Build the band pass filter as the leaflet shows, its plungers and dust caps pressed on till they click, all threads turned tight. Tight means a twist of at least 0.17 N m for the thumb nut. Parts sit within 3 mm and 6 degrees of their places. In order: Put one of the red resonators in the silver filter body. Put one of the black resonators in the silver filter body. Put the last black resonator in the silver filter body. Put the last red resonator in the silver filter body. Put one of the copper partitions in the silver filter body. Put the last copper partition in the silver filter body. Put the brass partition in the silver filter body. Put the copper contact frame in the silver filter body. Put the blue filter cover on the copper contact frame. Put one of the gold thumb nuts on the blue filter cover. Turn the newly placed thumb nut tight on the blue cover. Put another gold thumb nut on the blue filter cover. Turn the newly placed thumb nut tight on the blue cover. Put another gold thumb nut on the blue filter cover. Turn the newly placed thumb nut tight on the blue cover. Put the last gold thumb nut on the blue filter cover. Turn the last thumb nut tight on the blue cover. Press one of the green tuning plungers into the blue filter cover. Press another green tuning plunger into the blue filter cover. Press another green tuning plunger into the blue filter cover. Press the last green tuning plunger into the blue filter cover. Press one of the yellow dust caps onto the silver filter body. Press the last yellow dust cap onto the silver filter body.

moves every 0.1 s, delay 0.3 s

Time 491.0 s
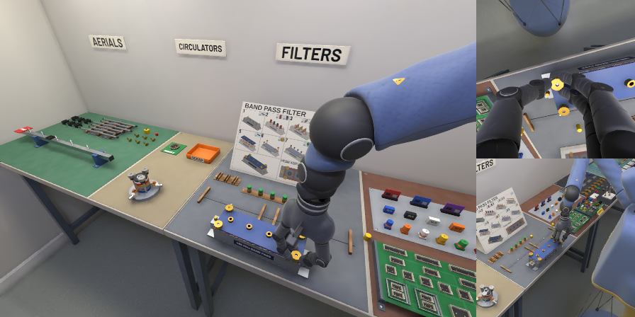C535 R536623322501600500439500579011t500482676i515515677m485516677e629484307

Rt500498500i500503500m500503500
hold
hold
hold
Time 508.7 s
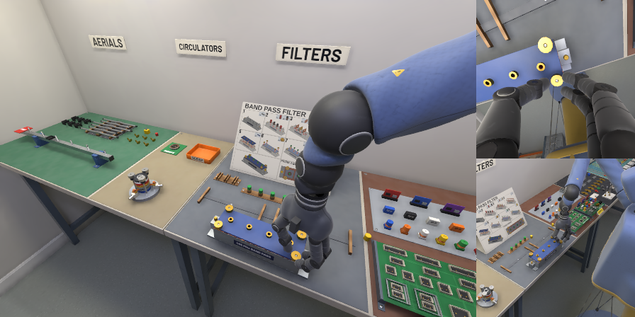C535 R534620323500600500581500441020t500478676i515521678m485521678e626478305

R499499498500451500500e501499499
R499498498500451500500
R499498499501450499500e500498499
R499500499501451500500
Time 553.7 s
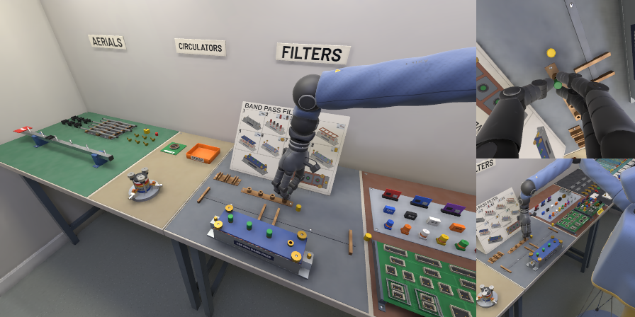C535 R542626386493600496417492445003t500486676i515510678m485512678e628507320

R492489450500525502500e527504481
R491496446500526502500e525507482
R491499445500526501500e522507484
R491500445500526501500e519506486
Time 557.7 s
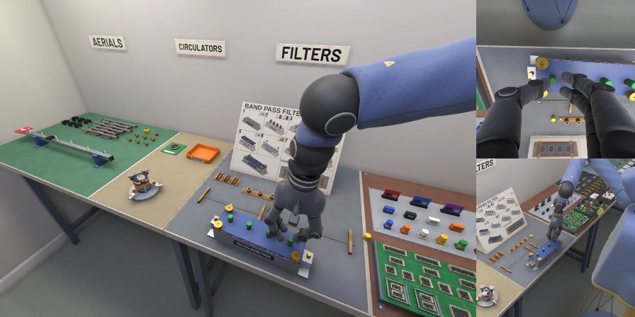C535 R531617334501600500410501544016t500480676i515518678m485519678e629494314

R500511499
R499514499
R499517499t500498503
hold
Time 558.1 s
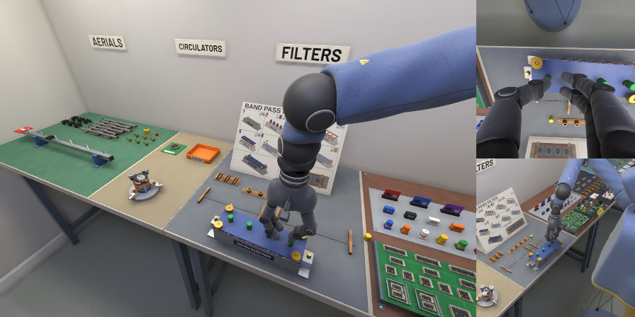C535 R530618335503600498410504544014t500482675i515518678m485519678e626495316

R498516500t500496505
hold
Rt500495506
Rt500494506
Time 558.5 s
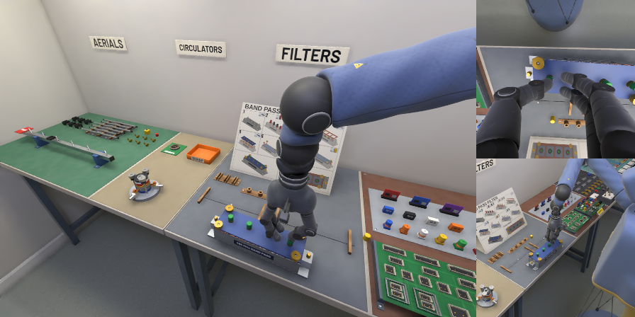C534 R530619335505600498410506544012t500483674i515518678m485519678e625495318

R498511500t500493506
R498504500
R499494499t500493505
R502484499502499502500t500490504i500502500m500502501
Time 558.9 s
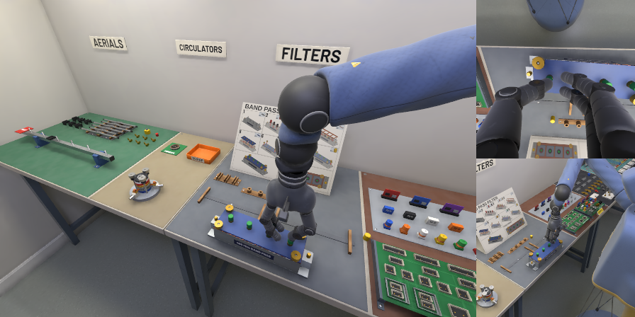C534 R530618336506600497410506544013t500483675i515518678m485519678e625494318

R513481500502496502500t500493500i500503500m500503500e519486478
R526486501501492502500t500500497e523477467
R538496503500488502500t500503496e532486464
R546503506501484502500m500501500e540503466
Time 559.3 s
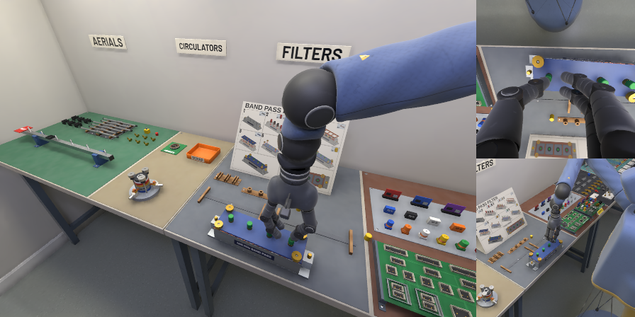C535 R531613335504600499410504542022t500475681i515519678m485519678e629491311

R550508508501482502500e544514468
R551509508501482501500e542516468
R550509507501482501500e538517468
R549509507500482501500e536517468
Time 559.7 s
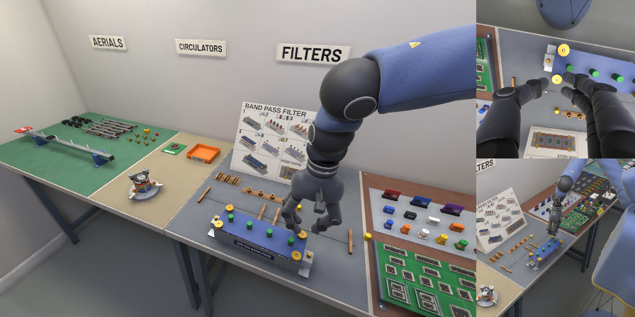C535 R548613337501600500403501524022t500477677i515521678m485521678e644489297

R549508507500482501500e533517468
R549509507501482501500e530516468
R549509507501482501500e526515470
R548510507500483501500
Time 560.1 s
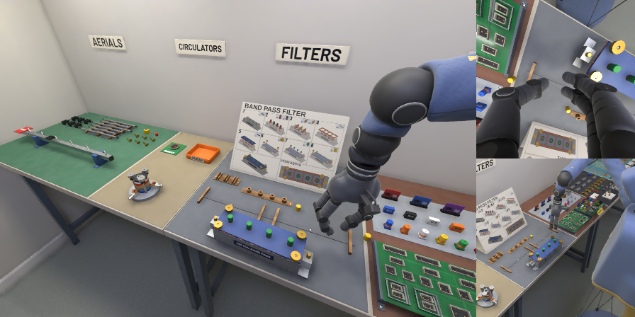C535 R570617341497600500400497497022t500477677i515521678m485521678e660496283

R541514506500487500500
R532518504500491499500e516522489
R518518503500495499500e512522496
R505517501e506516502
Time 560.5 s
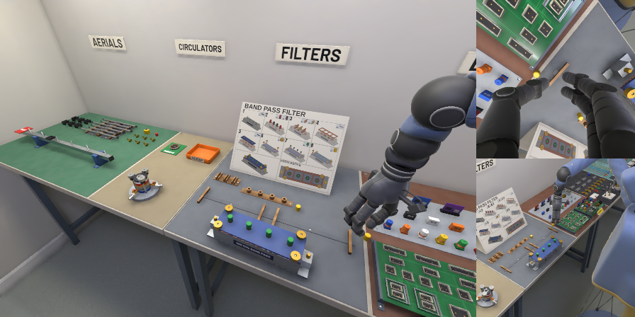C534 R591622344494600498404494472022t500477677i515521678m485521678e670503271

R498510500501499499500
hold
hold
hold
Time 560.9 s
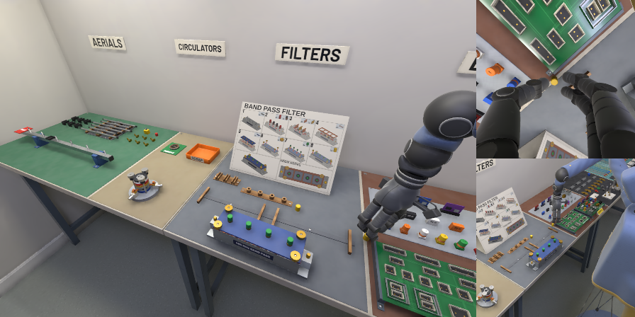C535 R598630345494600498406494466022t500477677i515521678m485521678e672509271

R500506501
R500513502499501500500
R499514501
R498511500
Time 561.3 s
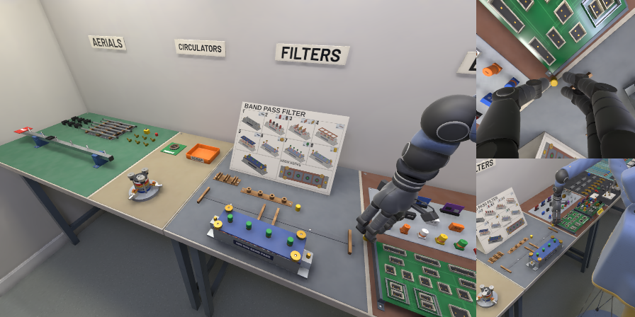C535 R598630345495600499406495465022t500477677i515521678m485522678e672509271

R498507499
R499504499
hold
hold
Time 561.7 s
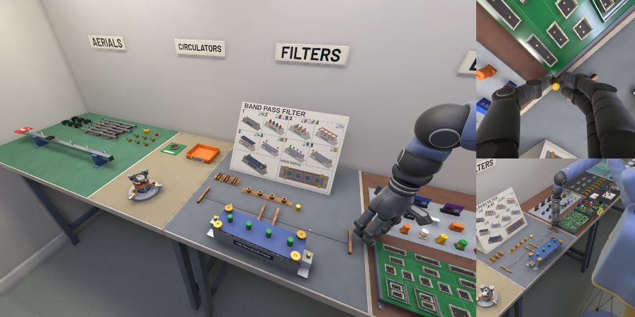C535 R598636345495600498406494466022t500477677i515521678m485522678e672513274

Rt500504500i500495500m500497500
R498499499t500505500m500496500
Rt500505500i500495500m500496500
Rt500505500i500494500m500496500
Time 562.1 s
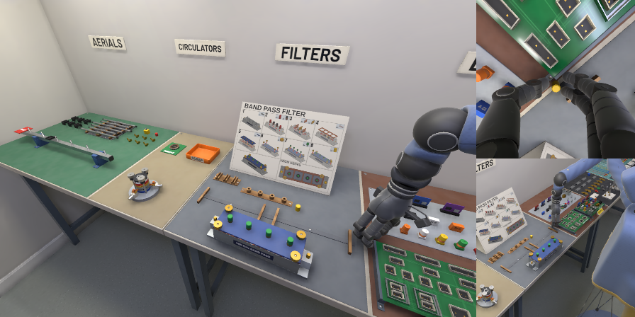C535 R598637345495600498406494466021t500477677i515521678m485521678e672513274

Rt500500499i500499500m500496501
Rt500500499i500500499m500496500
Rt500502499i500496498m500499499
Rt500506499i500494499m500499499
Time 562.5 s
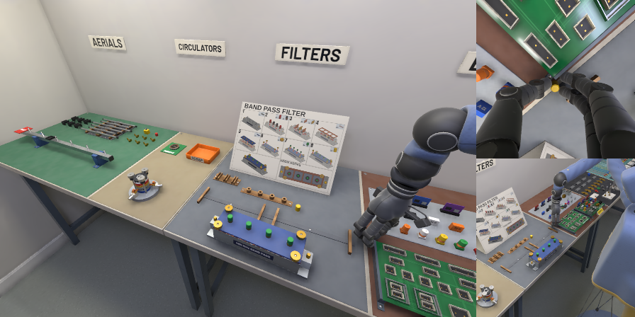C535 R598637345495600498406494466012t500481676i515517679m485516679e672513274

Rt500508498i500493498m500498498
Rt500505499
Rm500494498
hold
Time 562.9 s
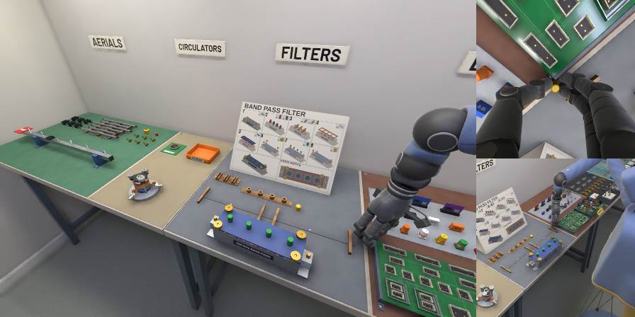C535 R598637345495600498406494466009t500484676i515515679m485517678e673513274

hold
R500490500500499500500
R498480499501497500500e499490494
R492468496501491500500e497482492
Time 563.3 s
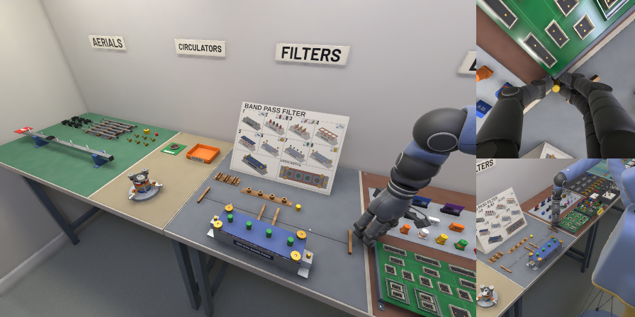C535 R598637345495600498406494466009t500484676i515515678m485517678e673513274

R482462493501484501500e494479494
R468469488500477502500t500502499m500496498e491482502
R456480484500473502500t500503499m500495498e487486512
R449491482500471502500e484490520
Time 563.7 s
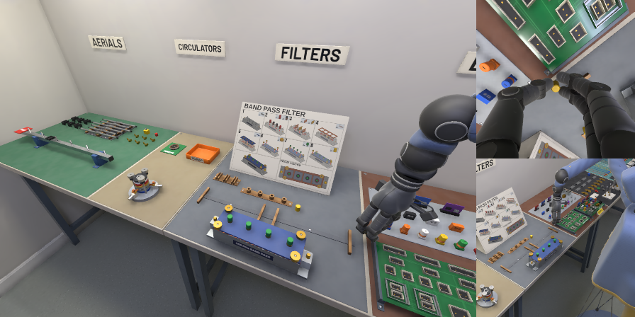C535 R595626344494600498411494454007t500484676i515510676m485516678e671506271

R446497481499471503500t500504498i500499500e482492524
R446499480499471503500e480494527
R447499480499471503500e478495529
R448499481499471503500t500504499e475495531
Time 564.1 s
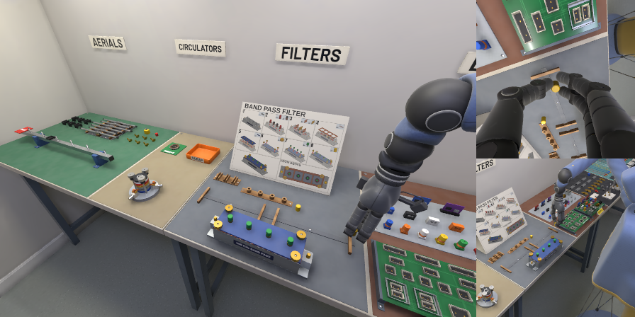C535 R575621337492600495438492422006t500484676i515510676m485516678e664499279

R452500483498473503500e476495529
R462502487498478503500
R476503491499485502500
R488502495
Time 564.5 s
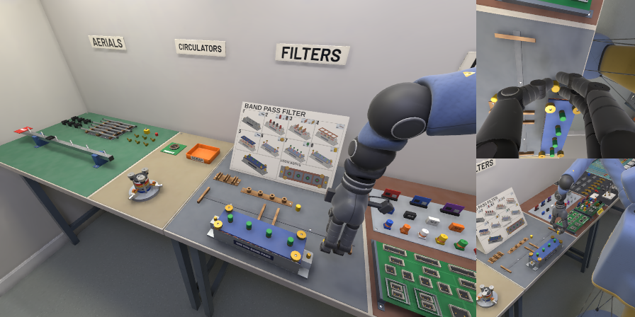C535 R553621329492599491475489404006t500484676i515509676m485516678e652496293

R496500498500498501500t500502500i500501501
Rt500501500i500502501m500496499
hold
Rm500497499
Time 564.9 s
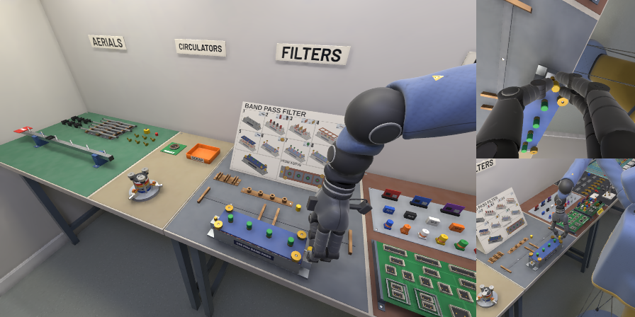C535 R547622326492599489489488401006t500484676i515510677m485516678e648496297

hold
R499500499501500499500
R499502500503501497500
R499504500504501495500
R499504500504500495500
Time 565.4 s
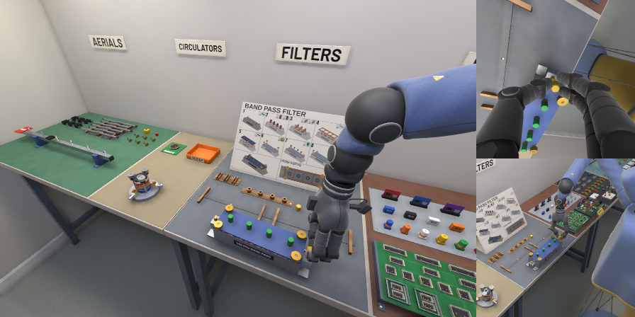C535 R547622327492599489489488401008t500484677i515511677m485516678e648496298

R499505500504500496500
R499505500
R499505499
R499504499
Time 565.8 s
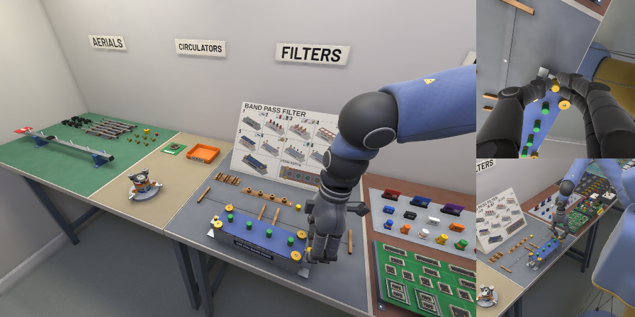C535 R548624327497600494488494401008t500484677i515511677m485516678e644494301

R499503500
R498501500
hold
hold
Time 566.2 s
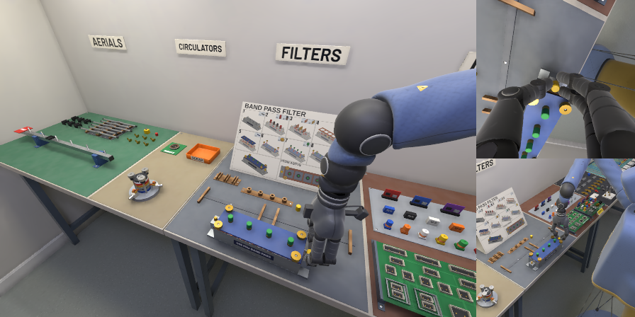C535 R548627327498600495488495401008t500484677i515511677m485516678e643496302

hold
Rt500501499m500498499
Rt500501500m500499500
Rt500499500i500502500m500501500
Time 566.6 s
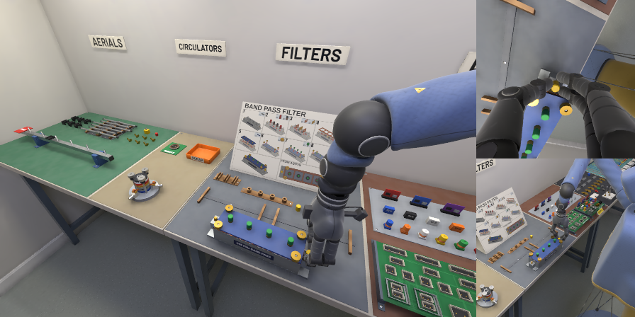C535 R548627327498600495488495401008t500484677i515511677m485516678e643496302

Rt500497500i500503500m500503500
Rt500496500i500504500m500504500
Rt500496500i500504500m500504500
Ri500505500m500501500
